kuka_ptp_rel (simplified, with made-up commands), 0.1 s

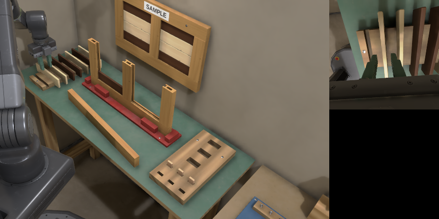R joints -37 51 76 0 53 -34, 548 289 81, 0 0 -100, 94 -33 0, 28. Torso joints 471. Base. Camera -413 -644 973, 70 25 -66, 40 -91 8

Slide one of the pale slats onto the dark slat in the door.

PTP_REL {A1 0.03, A2 0.39, A3 0.14, A4 0.00, A5 -0.52, A6 -0.03}
